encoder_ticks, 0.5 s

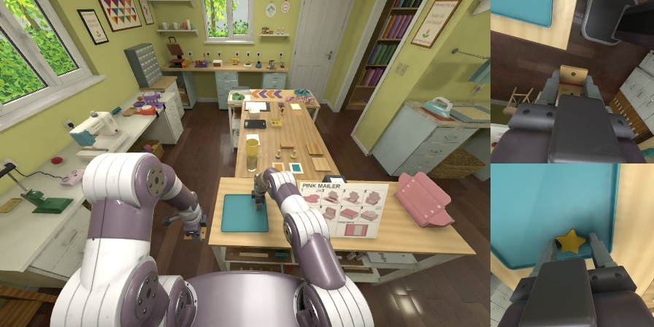R joints -12 77 8 58 0 37 -77, 559 -80 21, 0 0 -100, 100 -1 0, 64. L joints 1 0 43 118 1 19 -89, 312 191 201, -1 0 -100, -100 -4 1, 47. Torso joints 880. Base. Camera 25 1 878, 72 0 -70, 0 -100 0
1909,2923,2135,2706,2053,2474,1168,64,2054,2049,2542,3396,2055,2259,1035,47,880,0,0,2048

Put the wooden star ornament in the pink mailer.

1909,2913,2136,2714,2052,2476,1168,27,2054,2048,2542,3396,2055,2259,1035,24,880,0,0,2048
